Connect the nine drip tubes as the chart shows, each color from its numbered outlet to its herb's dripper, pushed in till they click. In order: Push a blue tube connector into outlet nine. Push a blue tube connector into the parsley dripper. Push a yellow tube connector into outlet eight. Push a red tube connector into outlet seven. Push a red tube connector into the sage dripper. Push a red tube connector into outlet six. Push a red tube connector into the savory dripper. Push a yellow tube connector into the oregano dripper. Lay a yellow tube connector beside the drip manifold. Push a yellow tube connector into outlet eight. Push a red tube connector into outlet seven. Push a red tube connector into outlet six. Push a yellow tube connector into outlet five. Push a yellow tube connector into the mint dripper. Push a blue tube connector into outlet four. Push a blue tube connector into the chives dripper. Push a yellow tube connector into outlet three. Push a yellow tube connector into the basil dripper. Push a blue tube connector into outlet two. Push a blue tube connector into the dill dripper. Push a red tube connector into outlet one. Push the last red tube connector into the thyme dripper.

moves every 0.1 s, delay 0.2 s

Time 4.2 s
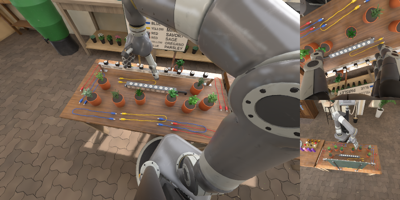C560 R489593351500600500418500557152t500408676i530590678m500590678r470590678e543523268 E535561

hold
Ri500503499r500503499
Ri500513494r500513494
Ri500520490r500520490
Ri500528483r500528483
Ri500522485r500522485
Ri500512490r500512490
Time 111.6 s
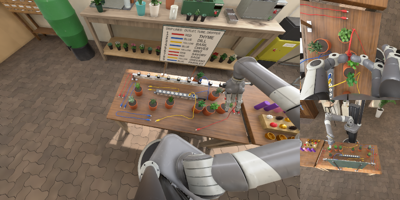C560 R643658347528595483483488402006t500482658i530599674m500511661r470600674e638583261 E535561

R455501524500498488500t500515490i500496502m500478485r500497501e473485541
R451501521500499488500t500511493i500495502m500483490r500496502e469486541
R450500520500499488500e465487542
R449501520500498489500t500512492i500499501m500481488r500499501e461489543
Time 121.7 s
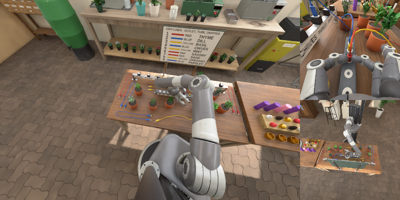C560 R585700380589541483484495401007t500483658i530598675m500513659r470595676e569607332 E535561

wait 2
Rt500508496m500488494
Rt500500499m500499500
Rt500498500m500501500
R501500500t500497500m500503500
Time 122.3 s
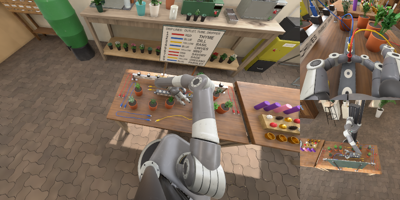C561 R585699379589541483484494401007t500483658i530596676m500513660r470595676e569606332 E535561

Rt500496500m500503500e503504500
Rt500493501i500508496m500508500r500508496
Rt500495500i500517490m500508500r500519490
Ri500517490m500506500r500520489
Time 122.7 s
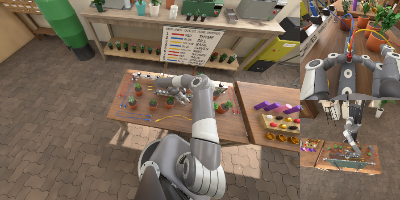C560 R585699379589541483484494401013t500480658i530596676m500516660r470595676e569606332 E535561

Ri500516489m500502500r500519488
Ri500514489r500512490
R498499500i500511491r500508493
R494497501r500505496
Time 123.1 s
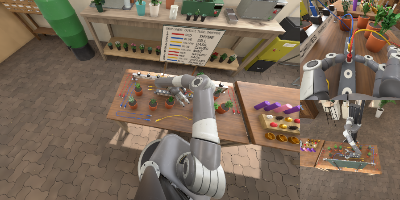C561 R585699379589541483484494402024t500475658i530615665m500523660r470618663e569607332 E535561

R490494502500500501500t500501500r500503497
R487489502500499503500i500502499
R488483502501498506500
R492477501501496509500r500501499e520476492
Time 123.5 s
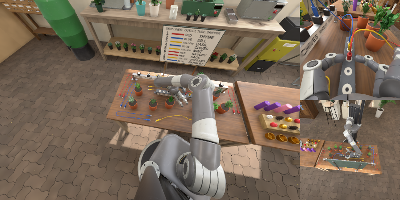C561 R583698380589542483484493401025t500475658i530623658m500523660r470624657e568605332 E535561

R497473500500495512500e532473487
R500471499500494514500e537471483
R501469499500494515500e539471479
R502469499499494516500e540477477
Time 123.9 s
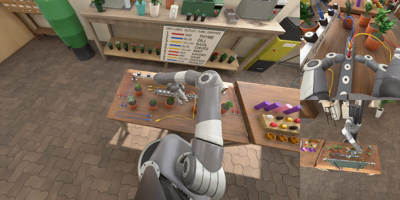C561 R578687381582556489492492401024t500475658i530625657m500523660r470625657e580592327 E535561

R502470499498494516500e538482476
R502471499498495515500e534486477
R503474497498495515500
R505479492497495515500
